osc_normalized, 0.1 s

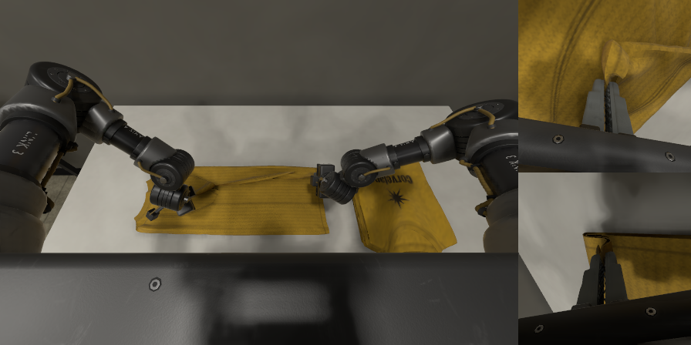R 487 -221 40, 61 -1 -79, -79 0 -61, 4. L 394 259 47, 34 15 -93, 82 44 37, 4. Base. Head 0 60. Camera 117 1 713, 50 0 -87, 0 -100 0

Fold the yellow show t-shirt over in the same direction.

[0.000, 0.000, 0.000, 0.000, 0.000, 0.000, 1.00, 0.000, 0.000, 0.000, 0.000, 0.000, 0.000, 0.89, 0.000, 0.000, 0.000, 0.000, 0.000]
